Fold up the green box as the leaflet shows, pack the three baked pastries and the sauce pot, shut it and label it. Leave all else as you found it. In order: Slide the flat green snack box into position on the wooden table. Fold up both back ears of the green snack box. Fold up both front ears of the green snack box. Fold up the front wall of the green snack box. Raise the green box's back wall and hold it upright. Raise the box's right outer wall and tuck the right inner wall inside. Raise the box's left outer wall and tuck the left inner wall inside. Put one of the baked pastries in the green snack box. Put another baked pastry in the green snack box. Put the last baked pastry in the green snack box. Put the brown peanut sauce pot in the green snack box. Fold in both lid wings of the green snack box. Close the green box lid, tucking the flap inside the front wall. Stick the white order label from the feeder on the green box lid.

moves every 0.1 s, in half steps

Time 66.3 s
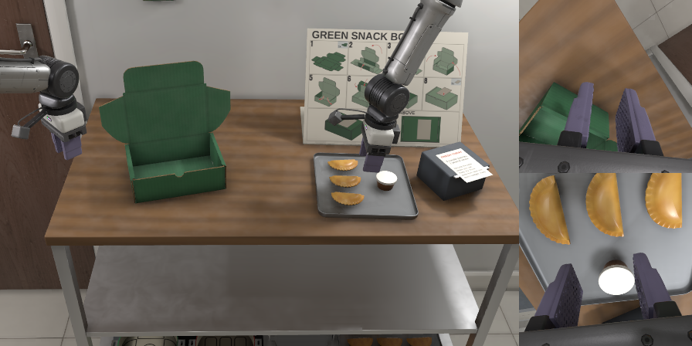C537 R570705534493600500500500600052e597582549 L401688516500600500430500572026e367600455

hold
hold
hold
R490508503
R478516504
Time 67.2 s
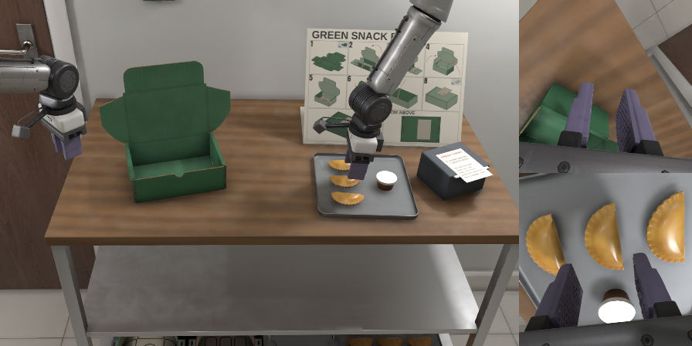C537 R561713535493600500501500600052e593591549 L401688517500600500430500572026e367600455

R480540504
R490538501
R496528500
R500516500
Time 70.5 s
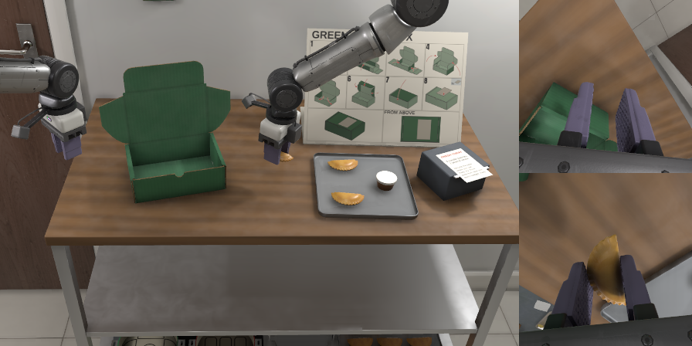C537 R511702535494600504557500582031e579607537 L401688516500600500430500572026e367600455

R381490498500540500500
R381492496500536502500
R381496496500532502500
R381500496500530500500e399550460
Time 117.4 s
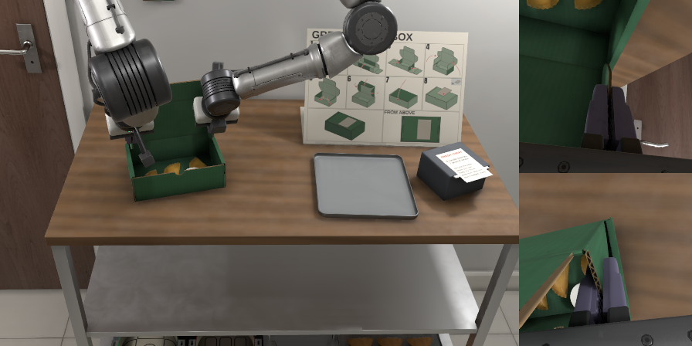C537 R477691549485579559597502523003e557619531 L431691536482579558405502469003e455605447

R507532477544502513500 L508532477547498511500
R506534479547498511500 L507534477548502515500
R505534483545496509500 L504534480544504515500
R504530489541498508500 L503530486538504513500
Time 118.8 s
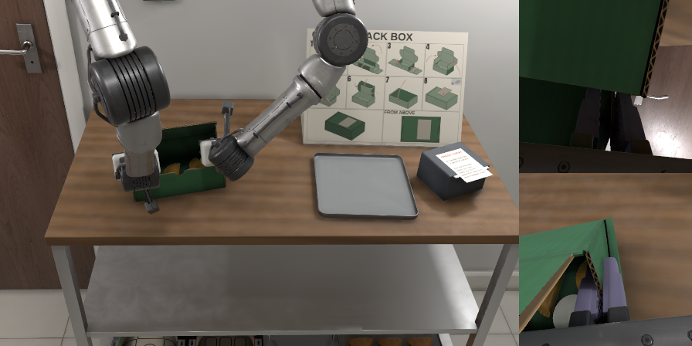C537 R478701544476543587596501526003e543625529 L432701531475542587404501472016e453610452

hold
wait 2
L503494486500500500540
L504488470
L506484450
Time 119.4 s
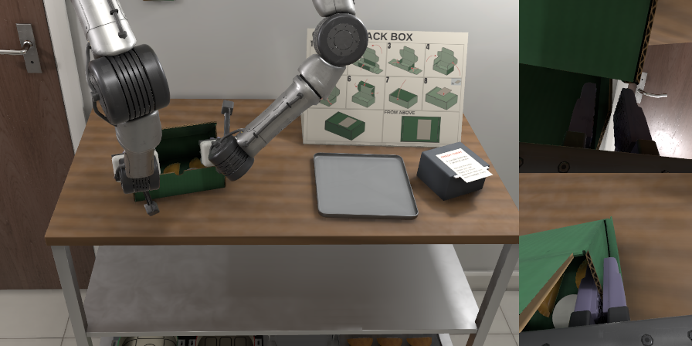C537 R478701544476543587597501526003e543625529 L432699527475542587404501472026e454608450

L500480445498500500500
L487482453494500499500
L467488469488502498500
L443494481480502496500
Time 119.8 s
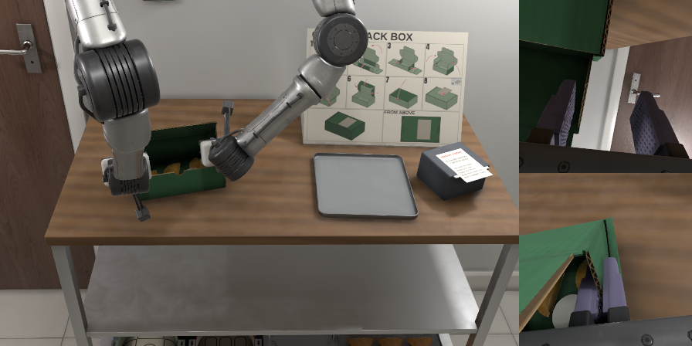C537 R478701544476543587597501526003e543625529 L428696518476548584404501473055e451602442

L427496490473504495500
L433496501464514497500
L448492516459524500500
L466490536451536503500
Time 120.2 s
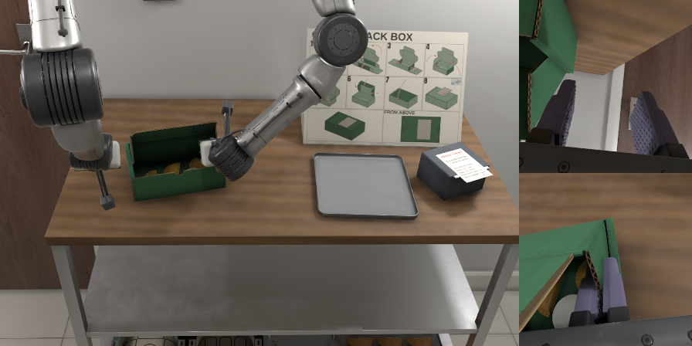C537 R478701544476543587597501526003e543625529 L415695520487570570401496485055e434601434

L480488549444544503500
L488484553440550507500e319540538
L492484551440552507500e342550571
L494484552440554505500e375558596
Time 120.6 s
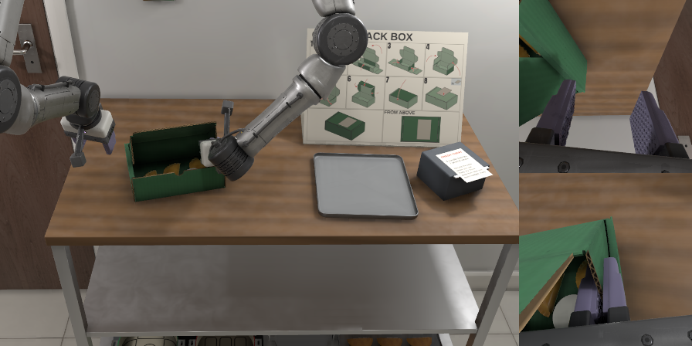C537 R478701544476543587597501526003e543625529 L413691531502593536403493524055e399609441

L494484552438554504500e411564613
L500484553439556500500e441568627
L510486555442556497500
L532494555445556487500
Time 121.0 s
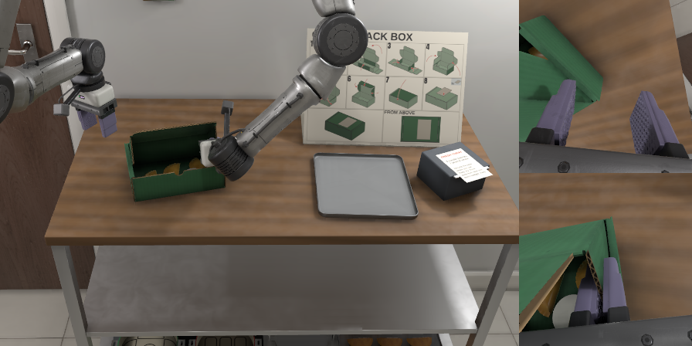C537 R478701544476543587597501526003e543625529 L413688541508599491421511560055e385622466

L555502553447552478500
L578508552449550468500
L590510550452548464500
L587510545458542465500
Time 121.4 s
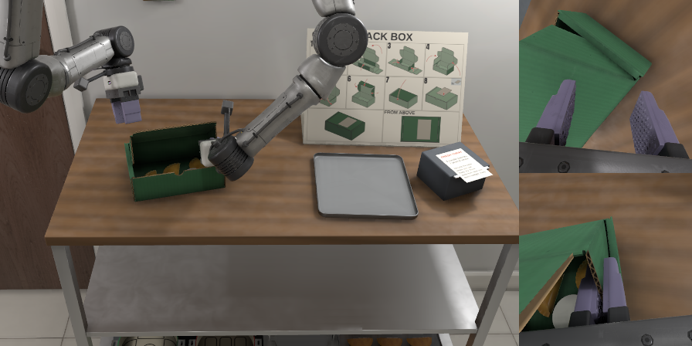C537 R478701544476543587597501526003e543625529 L430690552518586452453551572055e391633496

L576508539463536468500e538510621
L559508532470530474500e518498607
L542506524477522481500e512494586
L528504514484514487500e511494559
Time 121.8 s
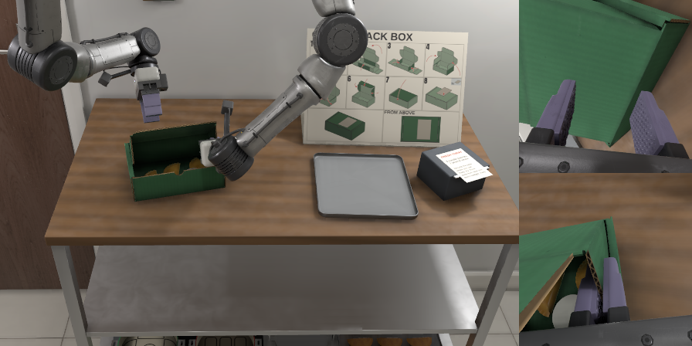C537 R478701544476543587597501526003e543625529 L441692558520570431478571566055e397633519

L518502510491508492500e505494536
hold
hold
L500500500500500500500
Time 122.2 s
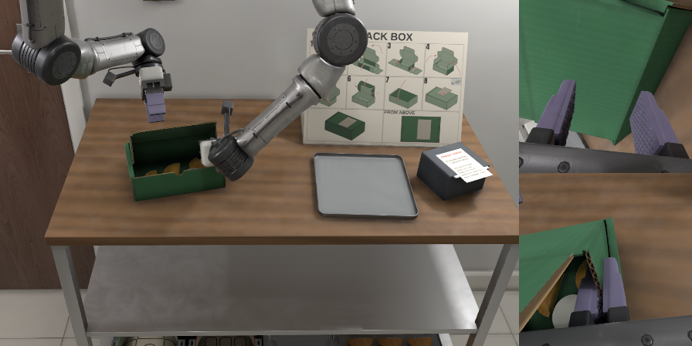C537 R478701544476543587597501526003e543625529 L443692559520568429481574565055e398633523

L500500500
L500502500
L501510494
L502520490e493498505
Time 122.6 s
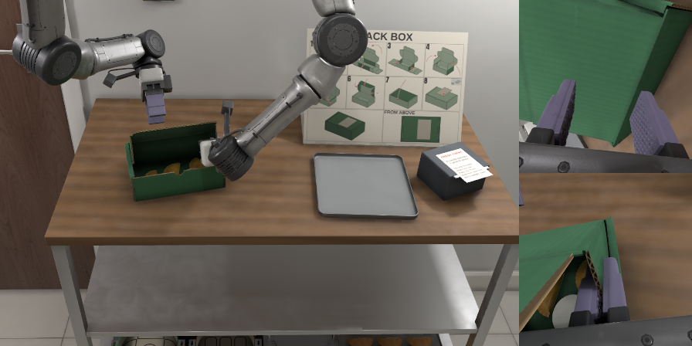C537 R478701544476543587597501526003e543625529 L443693558520568429482574565055e398633523

L503528486500502500500e490496508
L503534486502502500500e497498506
L505536485
L505534485
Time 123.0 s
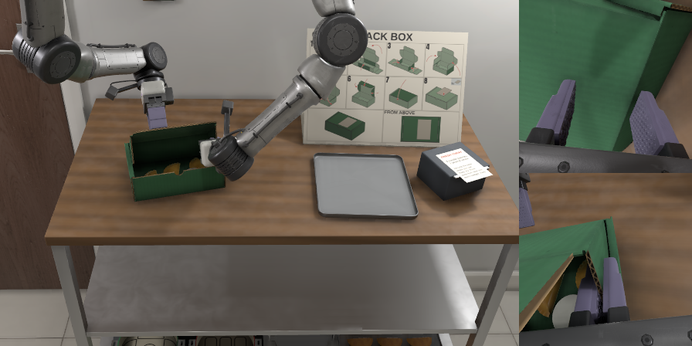C537 R478701544476543587597501526003e543625529 L444700555519568429482573566055e397632524

L502526488502502498500
L502516492
hold
L500502500
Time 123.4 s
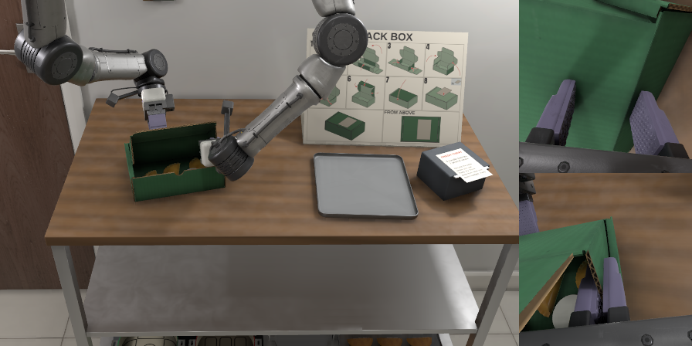C537 R478701544476543587597501526003e543625529 L444703553519569430483573567056e398633524

hold
hold
R500500500502500500513
hold
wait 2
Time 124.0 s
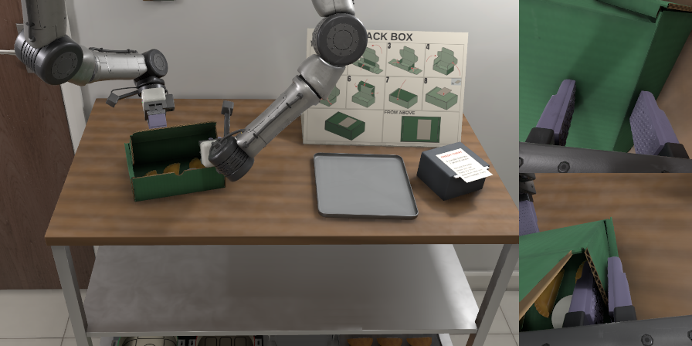C537 R478701544476542587596501526014e543625529 L444703554519569430483573567056e398633524

hold
hold
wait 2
R504494489500502500511
R509488475
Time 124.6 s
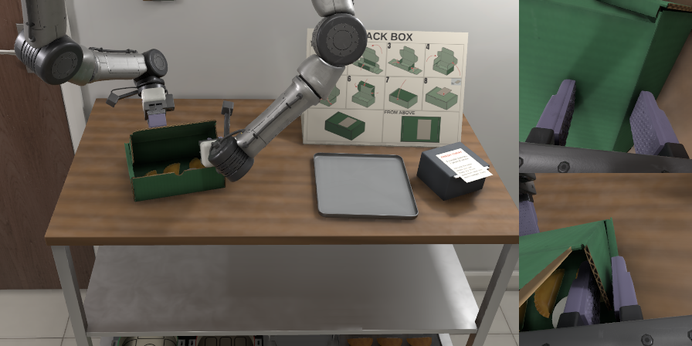C537 R478701544476542588597501526016e543625528 L444703554519569430483573567056e398633524

R515478456
R517472442
R520464427500502500500
R518460420
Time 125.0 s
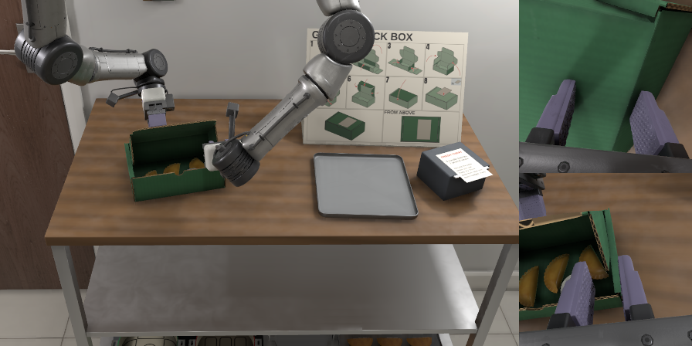C537 R482695532477542588597501525027e545621522 L444703554519569430483573567056e398633524

R512460425
R504462436498500500500
R489460453494500499500
R473458470490500498500
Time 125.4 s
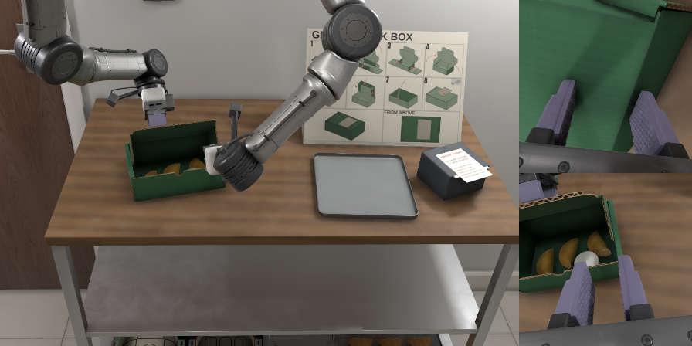C537 R483686518477544587597501525027e546616515 L444703554519569430483573566056e398633524

R451454491487498495500
R436452506485498495500
R430452513485500495500
R437456512485500495500
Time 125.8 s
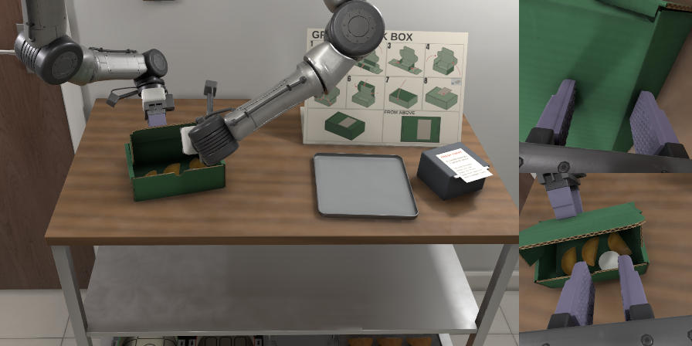C537 R471676518479554581597500525027e546613511 L444703554519569430483573567056e398633524

R447462508487498495500
R460472508490498498500
R472482507494500499500
R483488503496500499500
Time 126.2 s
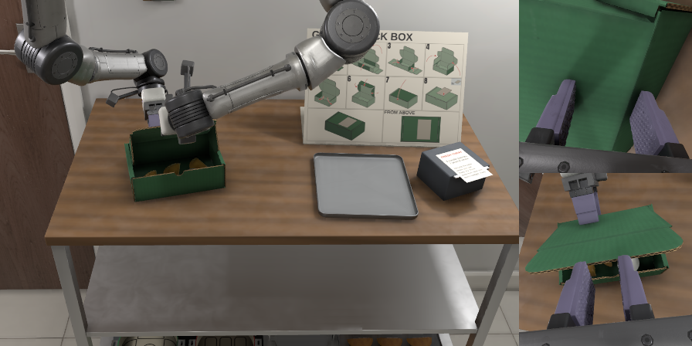C537 R461670520480561577597500526027e543612508 L444703554519569430483573566056e398633524

hold
hold
R500500500
hold
R500500502
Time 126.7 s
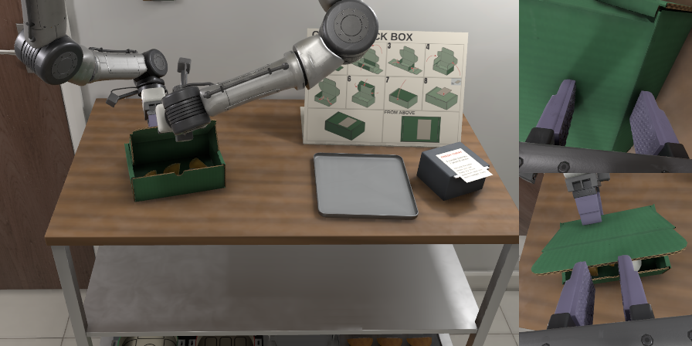C537 R460669520480561576597500526027e543612508 L444703554519569430483573567056e398633524

R500506512 L502502498
R498510520 L504502499
R498510522 L506500499
R499510516
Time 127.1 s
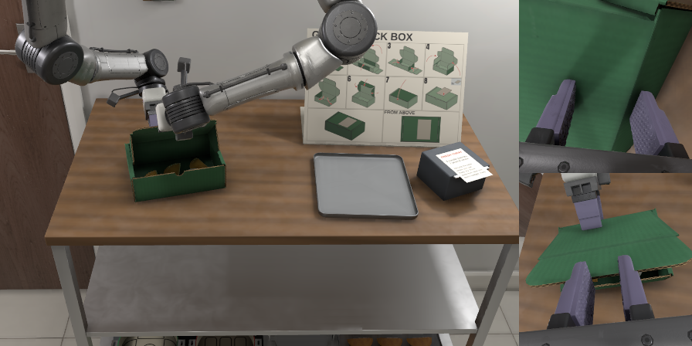C537 R460671524480561576597500526027e543613509 L445703554519569430483573566056e399633524

R500514510 L502502498
R499518506
R499526506 L500502498
R499534506 L501500496
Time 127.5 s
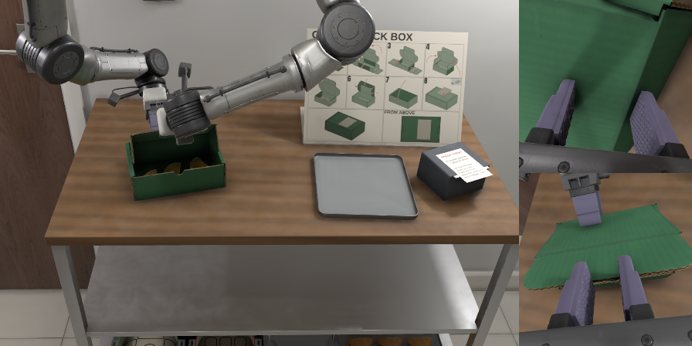C537 R460674523479562576597501526027e542614510 L445703554519569430483573567056e399633524

R502548498500500498500 L502502490502500502500
R503560496
R502562502 L502502488500500500500
R498560510 L502502488502500500500
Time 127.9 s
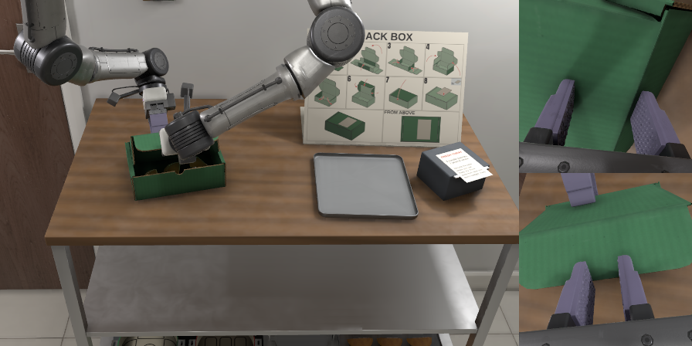C537 R461685520479562576597500526027e538616511 L445703554519571432482570569057e398633523

R497556516 L502504488504502501500
R494554519 L502506490506502501500
R493548523498500500500 L502506490508500502500
R493542523492500498500 L502506490511500504500
